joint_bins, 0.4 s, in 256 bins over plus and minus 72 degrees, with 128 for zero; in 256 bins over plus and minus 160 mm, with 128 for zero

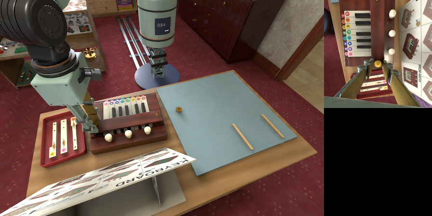R joints 32 62 62 0 56 72, 888 -537 872, 0 0 -100, 97 -25 0, 37. Torso joints 146. Camera 1247 -414 1332, -58 23 -78, 33 94 2

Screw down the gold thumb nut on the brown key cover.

128 128 128 128 128 65 53 128
